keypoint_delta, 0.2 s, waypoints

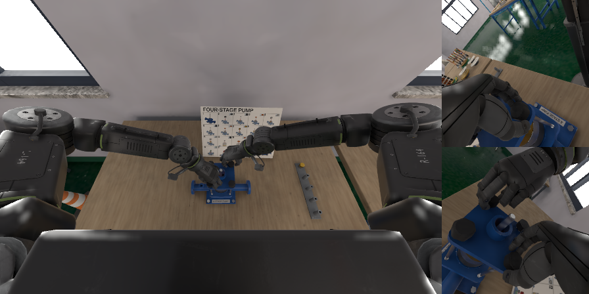R 43 564 273, 1 100 0, -99 1 12, 29, tips 9 19 104, 20 60 105, 4 60 105, -8 35 47, -18 35 42. L -44 565 193, -2 100 1, -92 -2 38, 29, tips 14 -20 104, 21 -61 105, 6 -61 105, -8 -35 48, -18 -35 43. Base. Head 0 57. Camera 1589, 0 84 54, 100 0 0

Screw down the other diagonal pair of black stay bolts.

R501499504499499525495499476t502497500i500502500m501503499r500500504l500499503 L500500498494499475509499522t500503500i500498500m500499500r500500500l500500501 B500500500
